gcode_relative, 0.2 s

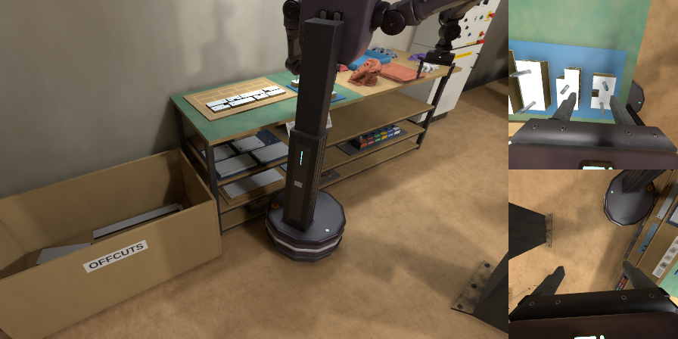R 301 -413 1137, 0 0 -100, 0 100 0, 110. L 479 153 951, 1 0 -100, -42 -91 0, 63. Base. Camera -1300 -498 1635, 65 46 -61, 57 -82 0

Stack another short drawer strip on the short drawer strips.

T1 G91 G1 X0.0 Y0.4 Z0.1
T2 G91 G1 X2.6 Y44.6 Z4.0 A-0.2 B0.1 C0.3 S62.8
